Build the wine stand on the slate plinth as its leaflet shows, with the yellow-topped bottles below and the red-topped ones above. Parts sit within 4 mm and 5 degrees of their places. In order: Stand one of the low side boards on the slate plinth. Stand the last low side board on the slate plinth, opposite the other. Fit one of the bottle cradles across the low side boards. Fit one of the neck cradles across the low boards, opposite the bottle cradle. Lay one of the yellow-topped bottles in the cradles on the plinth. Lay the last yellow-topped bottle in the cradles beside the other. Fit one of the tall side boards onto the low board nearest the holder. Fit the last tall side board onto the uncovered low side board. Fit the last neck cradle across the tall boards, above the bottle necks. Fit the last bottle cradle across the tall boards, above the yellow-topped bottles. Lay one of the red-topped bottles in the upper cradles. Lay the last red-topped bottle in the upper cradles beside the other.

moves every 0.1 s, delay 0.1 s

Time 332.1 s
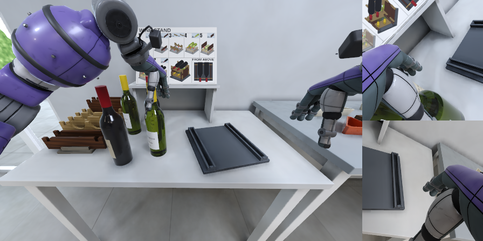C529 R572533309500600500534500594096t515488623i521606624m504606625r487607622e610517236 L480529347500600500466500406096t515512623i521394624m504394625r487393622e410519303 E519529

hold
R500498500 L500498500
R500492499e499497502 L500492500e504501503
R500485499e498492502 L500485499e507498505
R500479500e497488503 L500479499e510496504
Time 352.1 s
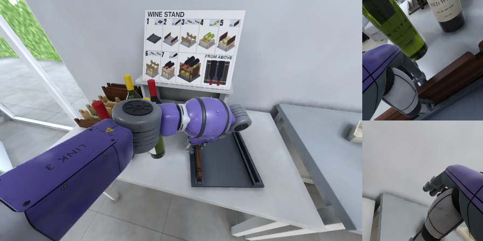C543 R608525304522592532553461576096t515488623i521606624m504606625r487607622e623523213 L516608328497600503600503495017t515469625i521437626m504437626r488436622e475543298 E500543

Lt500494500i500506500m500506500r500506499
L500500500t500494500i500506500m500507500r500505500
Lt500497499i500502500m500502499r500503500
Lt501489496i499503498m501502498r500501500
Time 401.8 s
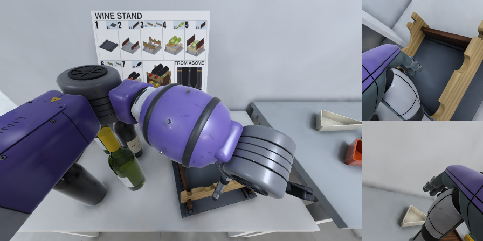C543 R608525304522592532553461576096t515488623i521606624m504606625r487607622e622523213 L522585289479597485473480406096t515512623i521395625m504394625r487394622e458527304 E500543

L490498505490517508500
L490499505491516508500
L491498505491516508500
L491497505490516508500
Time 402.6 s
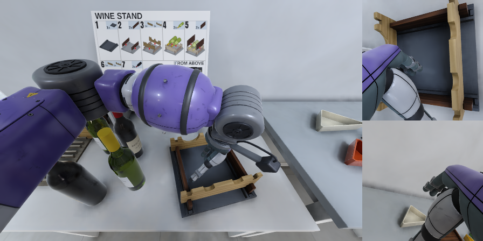C543 R608525304522592532553461576096t515488623i521606624m504606625r487607622e622523213 L513582293449582476444447436096t515512623i521395625m504394625r487393622e450525304 E500543

L491495505489515508500
L491495504489515508500
L491496504489515508500
L490496504489515508500e506497500
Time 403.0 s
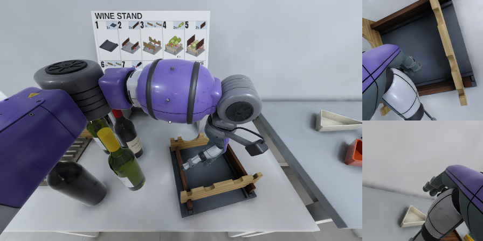C543 R608525304522592532553461576096t515488623i521606624m504606625r487607622e622523213 L509579295434572476440432459096t515512623i521395625m504394625r487393622e451525304 E500543

L490496504489515508500e507491499
L491496504489515508500e509487499
L491497503489515508500e509488499
L491499503488515507500e508494499
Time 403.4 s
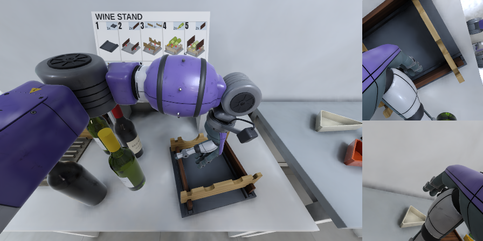C543 R608525304522592531553461576096t515488623i521606624m504606625r487607622e622523213 L504578297422560481442420483096t515512623i521395625m504394625r487393622e453522304 E500543

L491497503489516507500e508496499
L490498502489516506500e508493499
L489499501489516506500e507494499
L490498502489515506500e506492498
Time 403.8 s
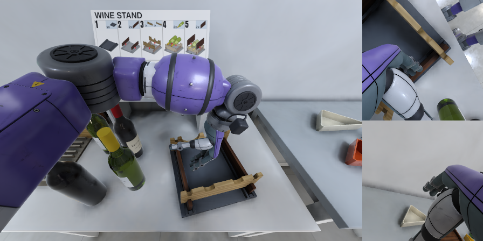C543 R608525304522592531553462576096t515488623i521606624m504606625r487607622e622523213 L500576298414550491449414509096t515512623i521395625m504394625r487393622e457519304 E500543

L489499501489516506500e507498499
L489500501489516506500e506504500
L488500500488516505500e502505500
L488500500488515505500
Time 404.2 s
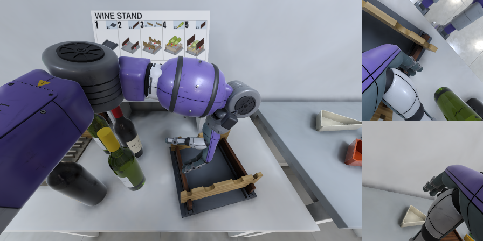C543 R608525304522592531553461576096t515488623i521606624m504606625r487607622e622523213 L496575299410543503460414531096t515512623i521395625m504394625r487393622e459518303 E500543

L486501499488515505500
L486503498488516504500e499503501
L485502498487516503500e499495500
L485502497487515503500e500490499
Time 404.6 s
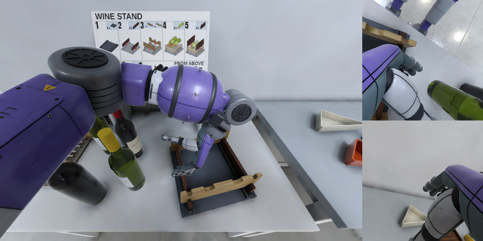C543 R608525304522592531553462576096t515488623i521606624m504606625r487607622e622523213 L489576299409538518477420555096t515512623i521395625m504394625r487393622e459520303 E500543

L485501497487515503500e500491499
L485504495487515503500e501493499
L487503494487514503500e501494499
L488502494486514503500
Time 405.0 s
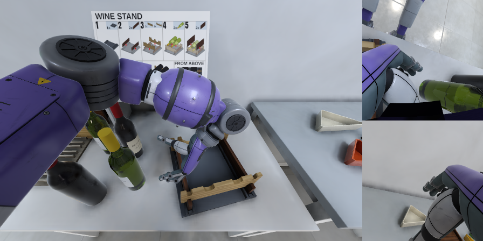C543 R608525304522592532553461576096t515488623i521606624m504606625r487607622e622523213 L483577298413538530495431572096t515512623i521395625m504394625r487393622e459517303 E500543

L489503492485514503500
L491502492485513503500
L492502491485513504500
L494502491484513504500
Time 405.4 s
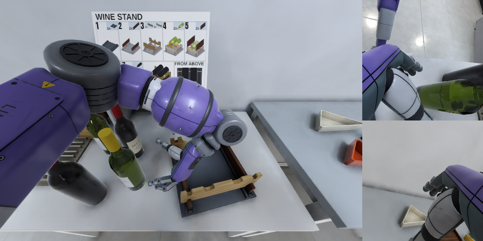C543 R608526304522592532553461576096t515488623i521606624m504606625r487607622e622523213 L479579295418542538513448584096t515512623i521395625m504394625r487393622e458519303 E500543

L495501491484512505500e506505500
L496501491484511505500e509500499
L496501491484510505500e509499499
L496502491484510505500e511496498
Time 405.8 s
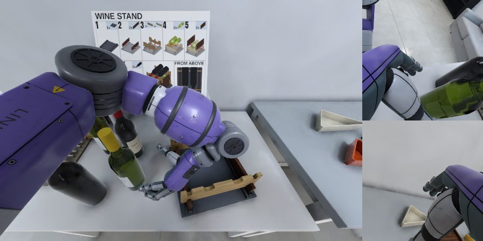C543 R608525304522592531553461576096t515488623i521606624m504606625r487607622e622523213 L477579292421545542529467590096t515512623i521395625m504394625r487393622e460521303 E500543

L495503491483510505500e511497498
L494503493484509505500e510498498
L491505496487506504500e505500499
L490506499491504503500e500502500
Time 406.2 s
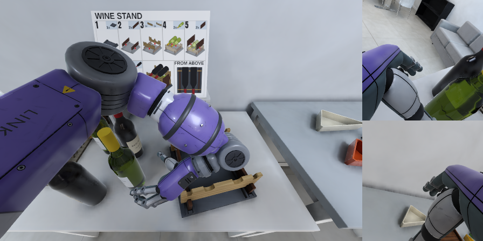C543 R608525304522592532553461576096t515488623i521606624m504606625r487607622e622523213 L475580288424549542545494589096t515512623i521395625m504394625r487393622e465519302 E500543

L493504500495502502500
hold
hold
L500500501
L499501501t500497501i500503501m500503500r500502500
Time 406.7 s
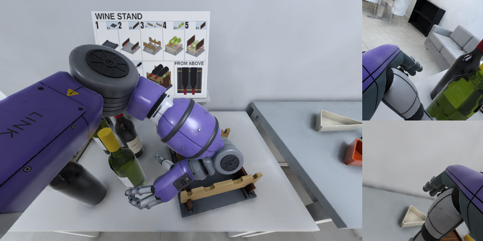C543 R608525304522592532553461576096t515488623i521606624m504606625r487607622e622523213 L473582288424550541547500588096t515512623i521395625m504394625r487393622e465521303 E500543

L492506505t500495501i500505501m500505500r500505500
L484511509t500496501m500505500
L477515512t500495500m500505500r500504500
L474517514500501500500t500494500m500505500r500504500
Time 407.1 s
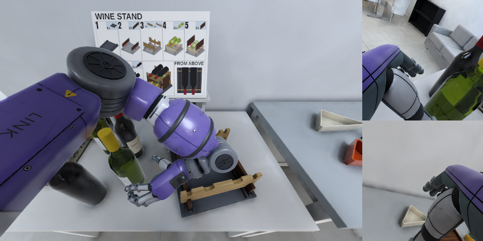C543 R608525304522592532553461576096t515488623i521606624m504606625r487607622e622523213 L470583290423550541547500588094t515508624i521401626m504398625r487397622e462522303 E500543

L473518515t500494500m500505500r500504500
L474517514t500494500i500492498m500505500r500504500
L476515512t500494500m500505500r500504500
L479513510t500494500i500493498m500505500r500504500
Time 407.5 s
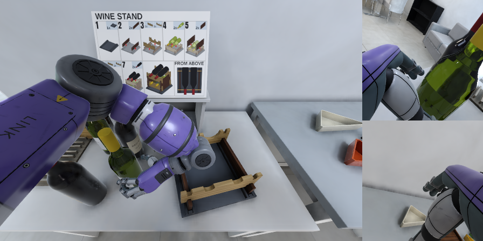C543 R608525304522592532553461576096t515488623i521606624m504606625r487607622e622523213 L460590296424550541547500588082t515501624i521404627m504404625r488402622e454525304 E500543

L488508506t500494500m500505500r500504500
L495504503t500498500m500505500r500504500
Lt499500500m500501500r500505500
L499500501t500485500i500508502m500504500r500500499
